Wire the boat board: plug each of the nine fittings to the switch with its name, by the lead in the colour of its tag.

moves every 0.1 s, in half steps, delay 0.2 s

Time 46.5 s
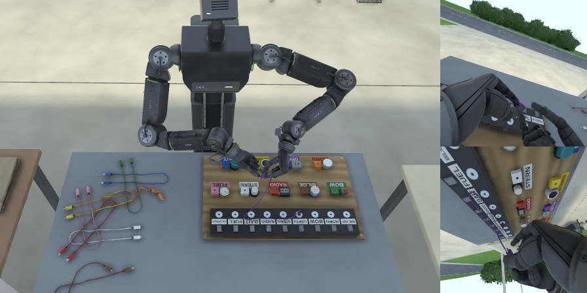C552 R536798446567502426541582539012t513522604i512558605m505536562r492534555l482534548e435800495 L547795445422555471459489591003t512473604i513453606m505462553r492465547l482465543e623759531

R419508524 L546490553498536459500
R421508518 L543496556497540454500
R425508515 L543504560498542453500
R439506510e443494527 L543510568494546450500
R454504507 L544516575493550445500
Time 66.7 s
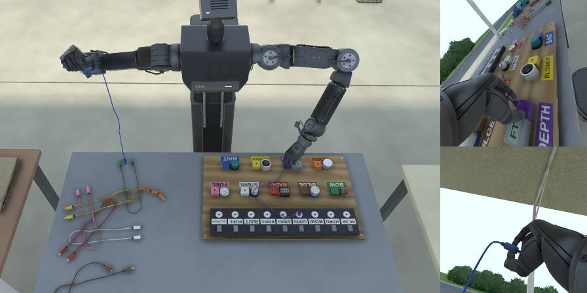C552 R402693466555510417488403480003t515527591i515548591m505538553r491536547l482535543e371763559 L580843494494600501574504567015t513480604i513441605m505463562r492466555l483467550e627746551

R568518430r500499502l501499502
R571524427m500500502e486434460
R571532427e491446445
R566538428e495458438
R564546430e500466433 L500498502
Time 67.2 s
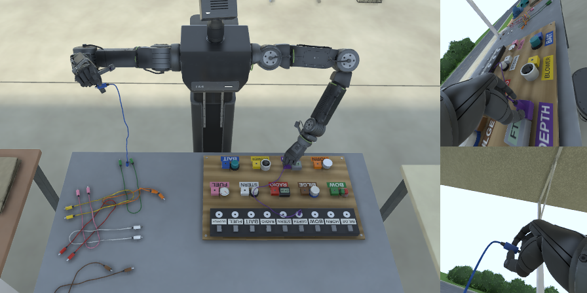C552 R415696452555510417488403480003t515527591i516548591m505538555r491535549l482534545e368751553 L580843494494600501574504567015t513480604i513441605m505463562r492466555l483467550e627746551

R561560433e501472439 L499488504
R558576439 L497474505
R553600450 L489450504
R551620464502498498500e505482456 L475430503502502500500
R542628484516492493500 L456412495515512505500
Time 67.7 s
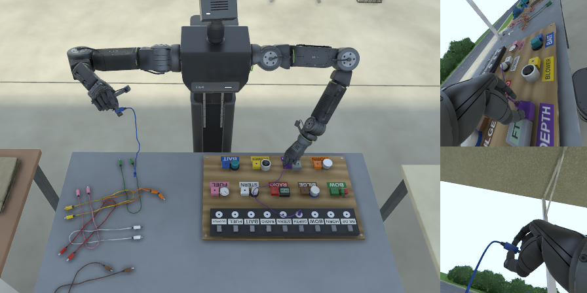C552 R427707438555510417488403480003t515527591i516548591m505538555r491535549l482534545e368744541 L580841494494600501574504567015t513480604i513441605m505463562r492466555l483467550e627745552

R536628503534482485500 L437402487531524509500
R533620519552474478500t500505498i500496498e499518516 L421400477544538515500
R532610525565470473500m500500499r500500499e499522524 L410402473549546519500
R535604530572466468500t501506498i501495498r500501499l500501499e499522526 L401406467552550523500e485582397
R538600533577464465500t501507497i501494497m500500498r500501498e499526522 L393408465550550525500e471586373
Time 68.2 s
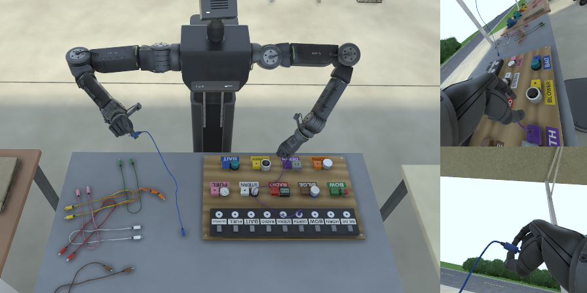C552 R436732436563520425483409462003t515527591i515548591m505538555r491535549l482534545e368743537 L569824492490598518582498557015t513480604i513441605m505463562r492466555l483467550e627742551

R541600537579464464500e499520516 L385412462543546527500e460580361
R543598540580464462500t501507497l500500499 L380416460537540528500
R546598542582466462500m500500499 L374418459528528530500
R546594544579468464500 L370422458522518529500
R545584540570474468500 L381432463513506527500
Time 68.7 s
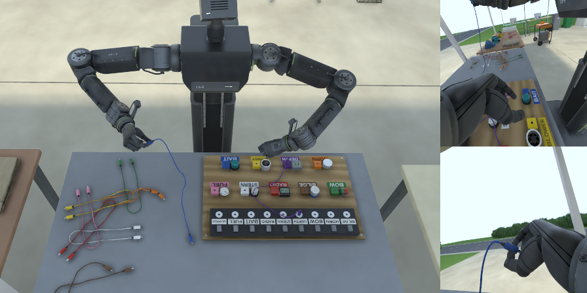C552 R444753443584533457480447418003t515527591i515548591m505538553r492536548l482535543e368748541 L547806485484585550596501529015t513480604i513441605m505463562r492466555l483467550e622758529

R540570535559478474500 L396444470508498522500
R533556529547484479500 L417456474502492519500e463514453
R528546524538488485500e501488486 L432466482501490515500e472506466
R522536521531490488500 L444472484499488512500
R521530519526492491500t501506498e503476484 L452478486498488510500
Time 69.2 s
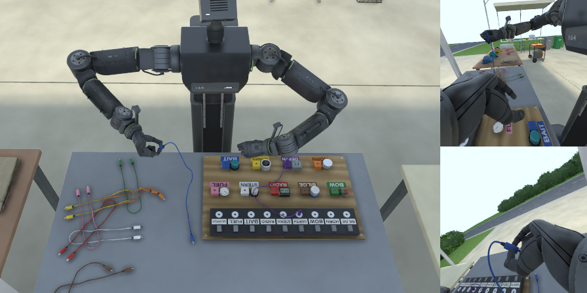C552 R452768451595528486488490401003t515527591i515548591m505538553r492536547l482535543e368748539 L526794478473578557595514526015t513480604i513441605m505463562r492466555l483467550e612766511

R519528518522492490500t501505498i501495497e504476482 L456478487498488510500
R519526516522494492500t501503499i501497499m500500501e502482482 L458478487498488508500
R519528518520494492500m500500502r500500501l501500501e502488482 L457480489496486507500
R519526516520494492500e502490480 L457482489496486507500
R521524517518494494500i500497498m500500502r500499502l501499502e502492480 L457482489496486507500
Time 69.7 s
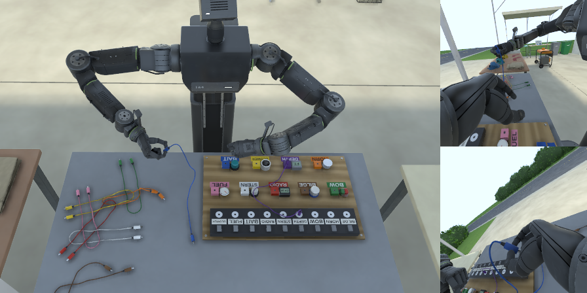C552 R456774455597524495493509401003t515527591i516548591m505538553r492536547l482535543e369745536 L516790474464576554592520534015t513480604i513441605m505463562r492466555l483467550e609767506

R521524517520494494500e503490478 L455480489496484507500
R530534525526492493500e504486470 L437474481496480507500
R544550536539490492500e509482455 L406466470496476507500
R556562543547488491500 L379460462497478505500
R562564544548486496500e522470425 L366462458
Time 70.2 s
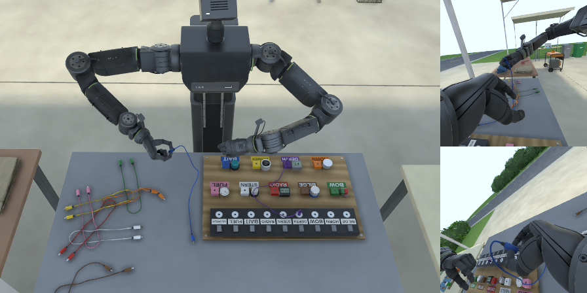C552 R461780458598520503498524403003t515527591i515548591m505537555r492535550l482534545e369744532 L505786471455576548587525543015t513480604i513441605m505463562r492466555l483467550e606767503

R559554539541486500500i501496498e524466423 L377470462
R553536531530488502500t500505498i501495498 L400482471
R540522525520492502500m500500499r500501499l500501499 L432494484
R527508516m500500498r500501498 L461500492
R516500510t500503499i500497498m500500499r500501499
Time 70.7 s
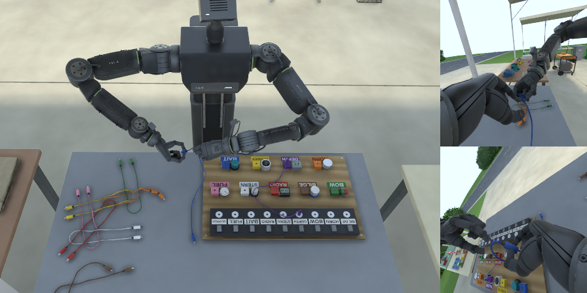C552 R472790466598515516506550414003t515527591i516548591m505537555r492535550l482534545e373741520 L482780462450575544583526549015t513480604i513441605m505463562r492466555l483467550e591765488

R509498504502498502500m500500501 L494502501
Rr500499501l500499501
Rt501503499
hold
hold
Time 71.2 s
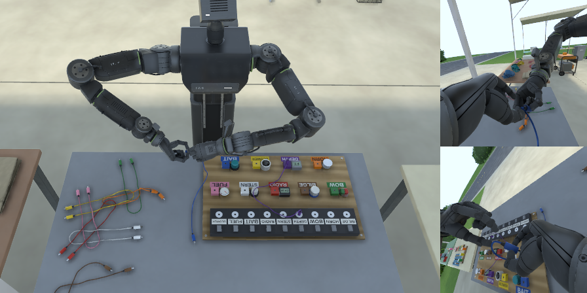C552 R474791467597516518507553416003t515527591i515548591m505537555r492535549l482534544e374739516 L478780461450575543583527549015t513480604i513441605m505463562r492466555l483467550e586766486

hold
hold
L504498503
R504496503 L505498503
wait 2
R501498504
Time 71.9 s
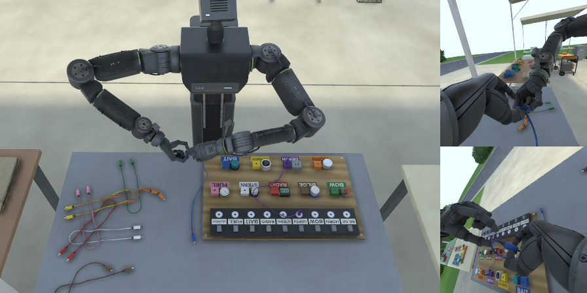C552 R474791467597516518507553416003t515527591i515548591m505537556r492535549l482534545e374739516 L479780461450575543583527549015t513480604i513441605m505463562r492466555l483467550e586766486

hold
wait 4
L501500504500500502500
L498504508499498504500
L494510511501498506500
L491516514500496508500
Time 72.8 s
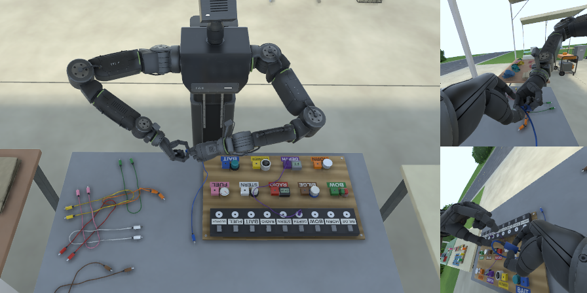C552 R474791467597516518507553416003t515527591i515548591m505537556r492535549l482534545e374739516 L479780462450575543583527549015t513480604i513441605m505463562r492466555l483467550e587766486

L488518516500496508500
L486520518
L486522518499498504500
L487520516
L489516512
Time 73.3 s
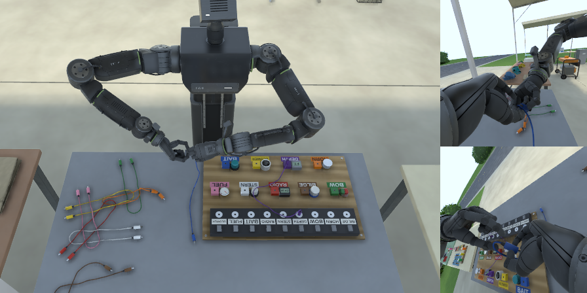C552 R474790467597516518507553416003t515527591i515548591m505537556r492535549l482534545e374739516 L477783464446573542580530551015t513480604i513441605m505463562r492466555l483467550e587769487

L492512511
L494508507
hold
hold
hold
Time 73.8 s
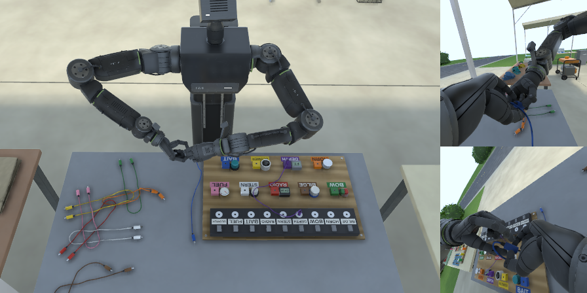C552 R474790467597516518507553416003t515527591i515548591m505537556r492535549l482534545e374739516 L474787466445572542580531551015t513480604i513441605m505463562r492466555l483467550e586771487

hold
hold
hold
hold
hold
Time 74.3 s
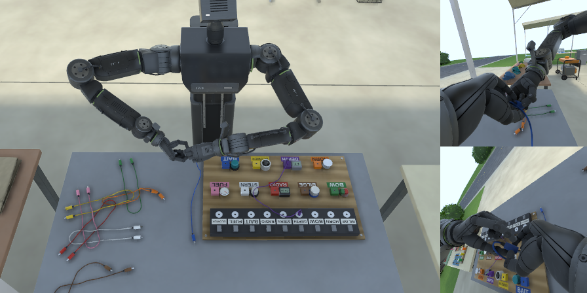C552 R474791467597516518507553416003t515527591i515548591m505537556r492535549l482534545e374739516 L474787466445572542580531551015t513480604i513441605m505463562r492466555l483467550e585771487

hold
hold
hold
L503498505t500498500i500502500
L503500507t500495500i500504500
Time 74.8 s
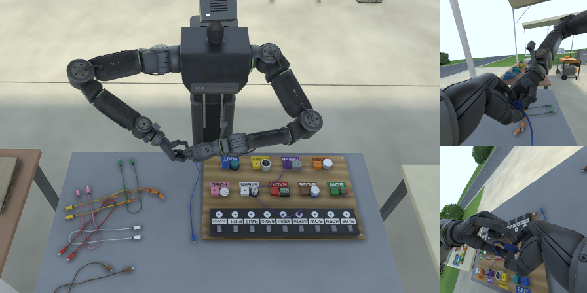C552 R474790467597516518507553416003t515527591i515548591m505537556r492535549l482534545e374739516 L474787466445572542580531551015t513480604i513441605m505463562r492466555l483467550e585771487

Li500504500
Lt500495500i500505500
Lt500496500i500505500
Lt500496500i501505500
Lt500496500i501505500
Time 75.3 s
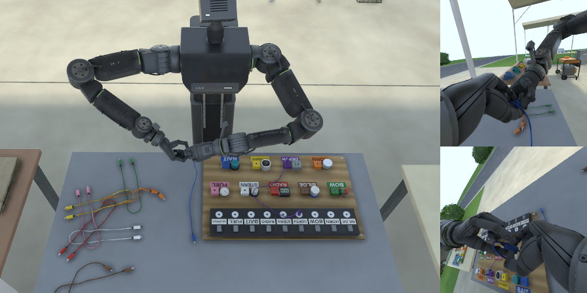C552 R474790468597516518507553416003t515527591i515548591m505537556r492535549l482534545e374739516 L474787466445572542580531551009t513475604i513445605m505463562r492466555l483467550e586771487

Lt500496500
Lt500495500i499500500
Lt500495499i500506499
Lt501491497i502511497m500500498r500500498l500500499
Lt501487495i503516495m500500497l500500498
